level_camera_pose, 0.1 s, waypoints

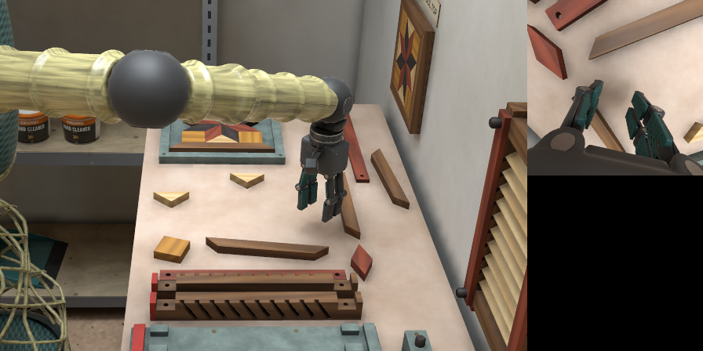R 152 937 1478, 0 100 1, -76 -1 65, 49. Base. Camera 1005, 2 51 86, 100 -4 0
R538734620500600501424499565049 B500500500

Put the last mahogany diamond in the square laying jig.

R550734605501600500415500552049
